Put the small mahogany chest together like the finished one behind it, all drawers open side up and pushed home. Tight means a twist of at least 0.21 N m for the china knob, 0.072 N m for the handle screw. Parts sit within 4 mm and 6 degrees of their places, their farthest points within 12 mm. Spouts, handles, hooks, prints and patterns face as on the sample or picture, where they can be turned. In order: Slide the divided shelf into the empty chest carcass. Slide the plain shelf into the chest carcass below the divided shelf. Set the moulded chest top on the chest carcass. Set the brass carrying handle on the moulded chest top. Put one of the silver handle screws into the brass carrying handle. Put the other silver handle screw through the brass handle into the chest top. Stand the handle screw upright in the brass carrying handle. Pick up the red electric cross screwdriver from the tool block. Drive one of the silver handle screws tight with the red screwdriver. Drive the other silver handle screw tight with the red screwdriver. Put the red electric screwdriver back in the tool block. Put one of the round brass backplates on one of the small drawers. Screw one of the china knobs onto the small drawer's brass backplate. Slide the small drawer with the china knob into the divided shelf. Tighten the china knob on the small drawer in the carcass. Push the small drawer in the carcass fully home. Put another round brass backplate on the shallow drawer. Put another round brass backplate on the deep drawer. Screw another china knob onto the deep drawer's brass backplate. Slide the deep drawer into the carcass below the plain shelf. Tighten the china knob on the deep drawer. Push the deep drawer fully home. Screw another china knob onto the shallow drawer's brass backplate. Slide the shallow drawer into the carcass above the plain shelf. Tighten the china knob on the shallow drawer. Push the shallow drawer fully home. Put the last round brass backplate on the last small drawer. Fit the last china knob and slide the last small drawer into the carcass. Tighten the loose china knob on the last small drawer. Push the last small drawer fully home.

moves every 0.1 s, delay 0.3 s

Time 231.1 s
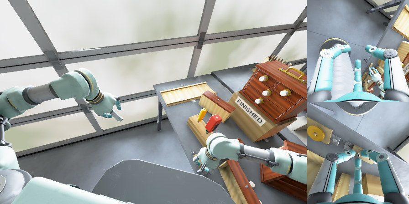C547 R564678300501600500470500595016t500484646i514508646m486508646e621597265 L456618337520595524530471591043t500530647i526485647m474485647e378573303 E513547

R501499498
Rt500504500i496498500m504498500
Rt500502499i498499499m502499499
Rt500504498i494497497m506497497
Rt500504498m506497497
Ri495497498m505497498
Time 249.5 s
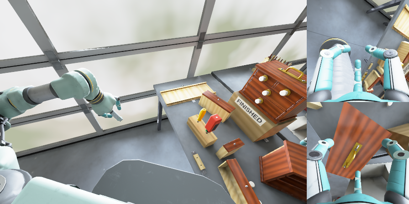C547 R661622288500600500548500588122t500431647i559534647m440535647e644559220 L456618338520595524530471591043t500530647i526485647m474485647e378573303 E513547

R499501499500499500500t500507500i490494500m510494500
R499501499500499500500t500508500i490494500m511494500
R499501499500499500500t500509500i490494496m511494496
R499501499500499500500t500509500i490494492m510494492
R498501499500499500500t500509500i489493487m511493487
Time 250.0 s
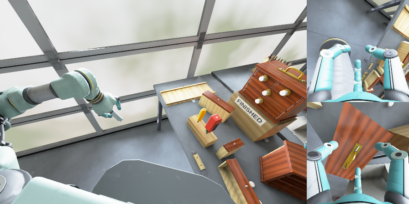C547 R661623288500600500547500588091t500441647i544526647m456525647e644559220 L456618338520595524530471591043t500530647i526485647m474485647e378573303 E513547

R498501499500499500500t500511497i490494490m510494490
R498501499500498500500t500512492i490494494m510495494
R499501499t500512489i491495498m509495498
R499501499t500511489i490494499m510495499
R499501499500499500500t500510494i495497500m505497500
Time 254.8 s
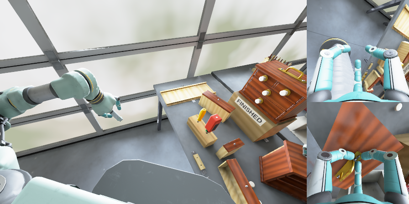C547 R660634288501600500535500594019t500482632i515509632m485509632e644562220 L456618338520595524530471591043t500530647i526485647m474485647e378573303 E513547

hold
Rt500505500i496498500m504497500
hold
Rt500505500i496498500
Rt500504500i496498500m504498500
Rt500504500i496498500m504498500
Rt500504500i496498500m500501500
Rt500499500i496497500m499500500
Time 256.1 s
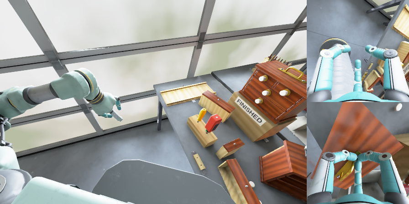C547 R660634288500600500535500594006t500488633i506504633m489507633e644562220 L456618338520595524530471591043t500530647i526485647m474485647e378573303 E513547

hold
hold
Ri498497497
hold
R500500499
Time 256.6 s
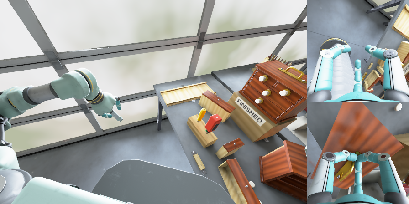C547 R660634288500600500535500594002t500489632i505504632m491506632e644562220 L456618338520595524530471591043t500530647i526485647m474485647e378573303 E513547

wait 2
R499497500
R499494500
R497492501
R494492502
R491492503
R490493504
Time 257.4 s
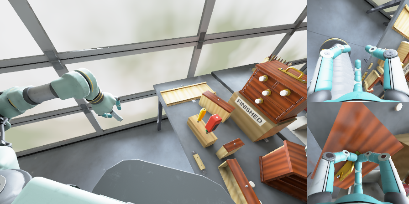C547 R660634288500600500535500594002t500490632i505504632m492506631e644562220 L456618338520595524530471591043t500530647i526485647m474485647e378573303 E513547

R491495503
hold
hold
hold
hold
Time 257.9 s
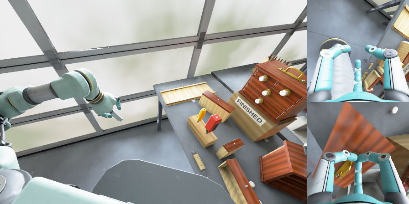C547 R657631290500600500535500594002t500490632i505504632m492506631e644562221 L456618338520595524530471591043t500530647i526485647m474485647e378573303 E513547

R497499498500509500500
R494499496500519500500
R491499494500529500500
R490499493500534500500
R489499493500537500500
R488500492500538501500
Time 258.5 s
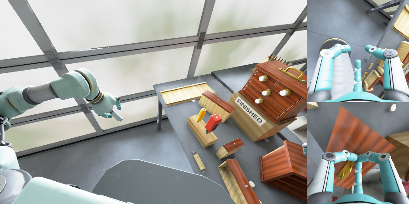C547 R656632289500600500550500586002t500490632i505504632m492506631e644561220 L456618338520595524530471591043t500530647i526485647m474485647e377573303 E513547

R488500492501538501500
R489500492500538500500
R489500492500538500500
R489500493500538500500
R489500493500535500500
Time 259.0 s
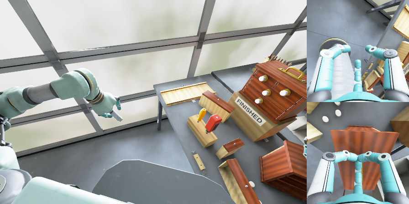C547 R651632286500600500588500548002t500490632i505504632m492506631e644560217 L456618338520595524530471591043t500530647i526485647m474485647e378573303 E513547

R491500494500530500500
R493501495500522500500
R495503496500515500500
R497505498500508500500
R498505499
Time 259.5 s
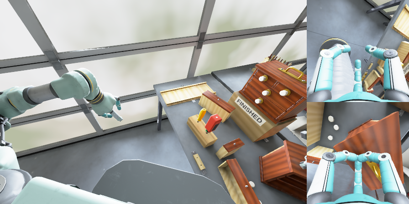C547 R647633284500600500600500500002t500490632i505504632m492506631e644560215 L456618338520595524530471591043t500530647i526485647m474485647e378573303 E513547

R499504499
hold
hold
hold
hold
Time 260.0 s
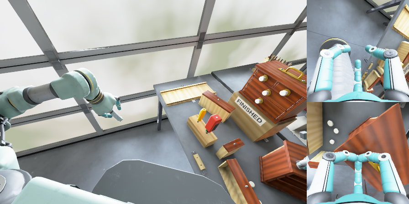C547 R647635284500600500600500495002t500490632i505504632m492506631e644560215 L456618338520595524530471591043t500530647i526485647m474485647e378573303 E513547

Rt500502499i499498498m501498499
Rt500497500i504501499m496501500
Rt500491501i511505500m491504501
Rt500490501i512506501m490505502
Rt500492501
hold
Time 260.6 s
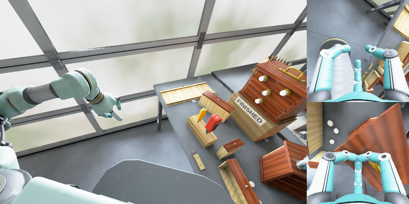C547 R647635284500600500600500495005t500488632i507505631m491506631e644560215 L456618338520595524530471591043t500530647i526485647m474485647e378573303 E513547

Rt500497501
hold
Rt500498500
hold
hold
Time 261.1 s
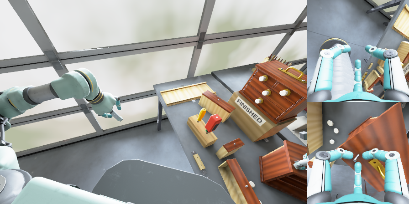C547 R647635284500600500600500495026t500478632i518511632m482511632e644560215 L456618338520595524530471591043t500530647i526485647m474485647e378573303 E513547

Rt500501500
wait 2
Rt500501500
hold
R499495499
R499489499
R499483500
R499480500
R499483499
R499488499
hold
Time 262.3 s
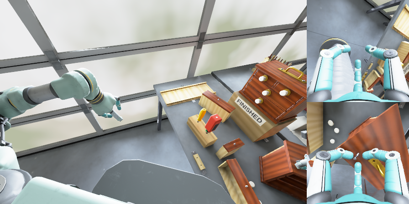C547 R647631284500600500600500495026t500479632i518511632m482511633e644559214 L456618338520595524530471591043t500530647i526485647m474485647e378573303 E513547

hold
hold
R499499498508498497500
R499498496515496494500
R498498493523493491500
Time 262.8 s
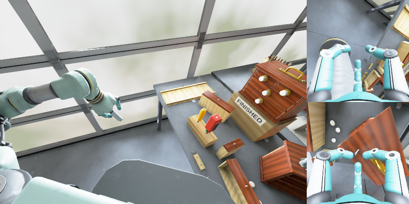C547 R647628284500600500600500495026t500479632i518511632m482511633e644559214 L456618338520595524530471591043t500530647i526485647m474485647e378573303 E513547

R498497492527492490500
R497497492529491489500e488484449 Le501501501
R498497494530491488500
R497497495530490488500
R498498495530490488500
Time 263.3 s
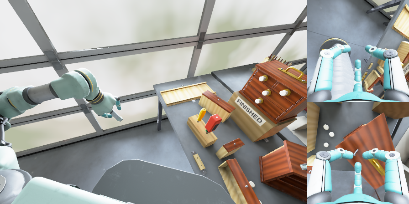C547 R647628283512594533599487503026t500479632i518511632m482511633e641553197 L456618338520595524530471591043t500530647i526485647m474485647e378573303 E513547

R497497494530490489500e483509458
R497497494530490489500e480525457 Le501500501
R497498494530490489500
R497499494529490489500
R497501495526491490500
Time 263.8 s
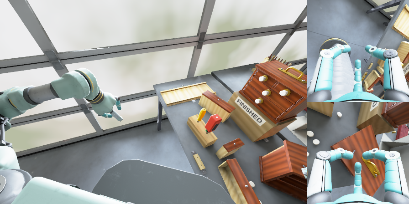C547 R647627282519571568595470506026t500479632i518511632m482511633e634553179 L456618338520595524530471591043t500530647i526485647m474485647e378573303 E513547

R497501496523492491500
R497501498516494494500
hold
hold
hold
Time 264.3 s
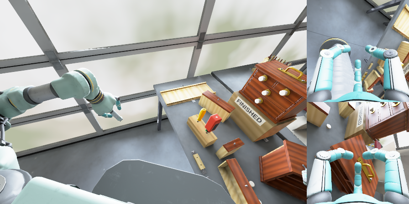C547 R646626281517540590589455503026t500479632i518511632m482511633e622575165 L456618338520595524530471591043t500530647i526485647m474485647e378573304 E513547

hold
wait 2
Rt500503501i498499501m502499501
Rt500502502
Rt500502502
Rt500503501i498499501m502499501
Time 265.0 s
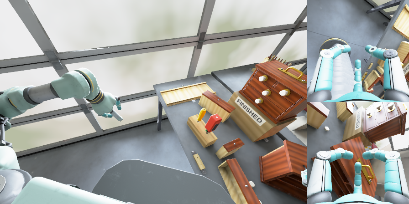C547 R646626281516537591589454504025t500480633i518511633m482511633e621577164 L456618338520595524530471591043t500530647i526485647m474485647e378573303 E513547

Rt500503500
Rt500504500i498499501m502499501
Rt500504500
Ri498499501m502499501
hold
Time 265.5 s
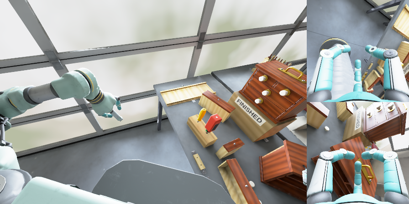C547 R646626281516538591589454504019t500484634i515509634m484509634e621576164 L456618338520595524530471591043t500530647i526485647m474485647e378573303 E513547

Ri498499500m502499500
Ri498499500m502499500
hold
Ri498499500m502499500
hold
R499499499500499499500t500498504i492495501m499500504
R499500499500496499500i492495501
R499500499500495499500i491494499m498501505
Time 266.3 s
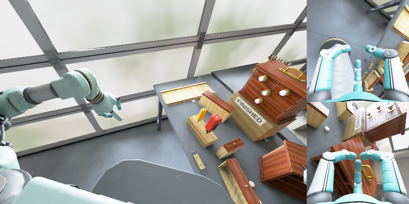C547 R646626281516538591589454504011t500487634i511507635m488507635e621576164 L456618338520595524530471591043t500530647i526485647m474485647e378573303 E513547

R499500500t500499502i489494496m497502505
Ri489493494m496502505
R499499499500499500500i490494494m495503505
Rt500500501
hold
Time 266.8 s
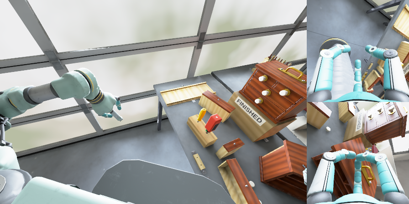C547 R646627281512537592588453507006t500485639i499500634m485509642e622575165 L456618338520595524530471591043t500530647i526485647m474485647e378573303 E513547

Rt500499501
Rt500499501
Rt500499501
hold
Rt500499501
hold
Rt500499501
Rt500499501
Rt500499501
Rt500499501
Rt500498502
Rt500498502
Rt500497502
hold
Rt500498501
hold
R504499499
R512499498
R520500497
R524500496
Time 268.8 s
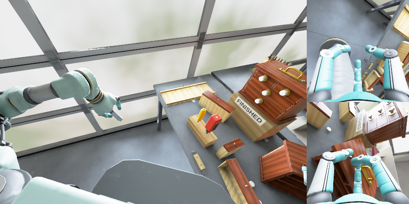C547 R646627281511538592588453508020t500478646i491495629m481511646e623574165 L456618338520595524530471591043t500530647i526485647m474485647e378573303 E513547

R523501497
R518501500
R512500503
R506499505
R503499505
